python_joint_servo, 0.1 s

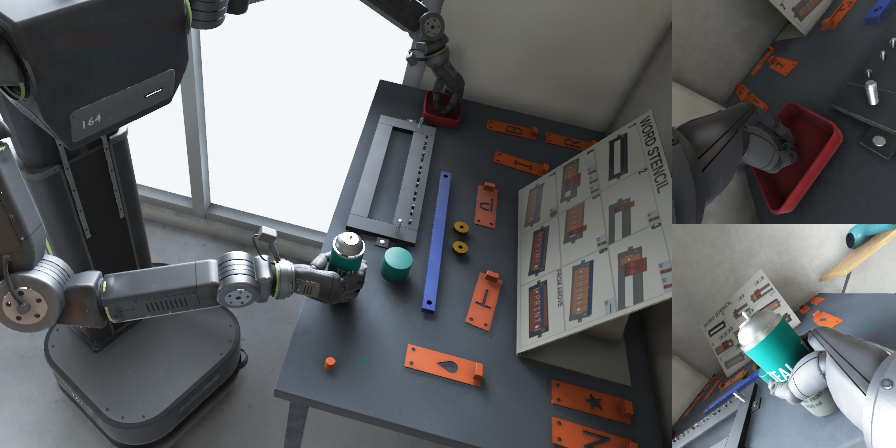R joints 26 13 -52 90 -151 13 -96, 520 131 62, 4 99 -16, 100 -4 0, 21, tips 13 22 103, 18 57 104, 4 53 104, -10 59 101, -23 69 91. L joints 75 92 -109 58 142 -33 -51, 367 712 18, 0 0 -100, -98 -18 0, 8, tips 13 -29 104, 20 -48 106, 4 -51 105, -9 -36 47, -18 -35 43. Torso joints 736. Base. Camera 797 -401 776, -36 59 -73, 77 62 12
right.servo_j([0.450, 0.233, -0.903, 1.577, -2.639, 0.231, -1.678])
right.gripper.move(0.021)
right.move_thumb(0.013, 0.022, 0.103)
right.move_index(0.018, 0.057, 0.104)
right.move_middle(0.004, 0.053, 0.104)
right.move_ring(-0.010, 0.059, 0.101)
right.move_little(-0.023, 0.069, 0.091)
left.servo_j([1.313, 1.612, -1.901, 1.019, 2.476, -0.572, -0.894])
left.gripper.move(0.008)
left.move_thumb(0.013, -0.029, 0.104)
left.move_index(0.020, -0.048, 0.106)
left.move_middle(0.004, -0.051, 0.105)
left.move_ring(-0.009, -0.036, 0.047)
left.move_little(-0.018, -0.035, 0.043)
torso.move(0.736)
base.move(0.000, 0.000, 0.000)

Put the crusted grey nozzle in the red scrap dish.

right.servo_j([0.449, 0.233, -0.904, 1.573, -2.638, 0.229, -1.677])
right.gripper.move(0.005)
right.move_thumb(0.014, 0.049, 0.094)
right.move_index(0.017, 0.042, 0.100)
right.move_middle(0.004, 0.050, 0.103)
right.move_ring(-0.010, 0.054, 0.100)
right.move_little(-0.023, 0.067, 0.091)
left.servo_j([1.313, 1.611, -1.901, 1.017, 2.477, -0.573, -0.895])
left.gripper.move(0.009)
left.move_index(0.019, -0.049, 0.105)
left.move_middle(0.004, -0.052, 0.105)
left.move_ring(-0.009, -0.036, 0.046)
left.move_little(-0.018, -0.034, 0.043)
